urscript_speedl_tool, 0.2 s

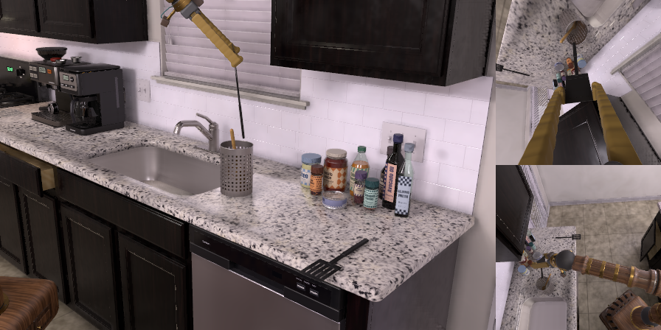R -43 182 1702, 67 71 23, -11 -20 97, 74. Camera 684, 0 31 95, 100 -1 0

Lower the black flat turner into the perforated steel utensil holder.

speedl(in_tool([0.011, 0.069, -0.005, 0.07, -0.04, -0.35]), a=5)
rq_move(154)
